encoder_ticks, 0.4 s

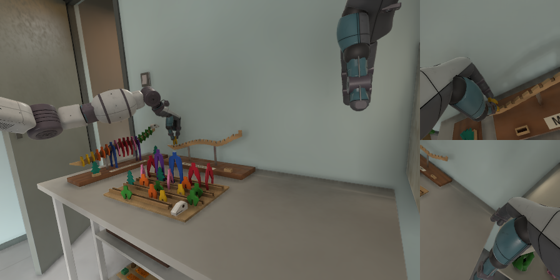R joints 44 139 -41 116 -32 21 155, 518 -620 326, 0 0 -100, 100 0 0, 119, tips 21 -14 152, 30 130 154, 6 130 155. L joints 100 28 -58 69 43 -69 34, 1004 178 151, 4 1 -100, -100 1 -4, 1, tips 21 -44 153, 24 -74 155, 9 -56 79. Torso joints 387. Base. Camera 90 -601 338, 84 51 -18, 51 -86 -6
2548,3626,1583,3368,1688,2291,3814,119,21,-14,152,30,130,154,6,130,155,3186,2365,1384,2830,2539,1262,2434,1,21,-44,153,24,-74,155,9,-56,79,387,0,0,2048

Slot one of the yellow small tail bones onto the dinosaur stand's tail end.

2547,3626,1584,3368,1688,2291,3814,119,21,-14,152,30,130,154,6,130,155,3176,2368,1380,2830,2530,1266,2433,0,23,-56,149,26,-61,151,9,-56,79,387,0,0,2048
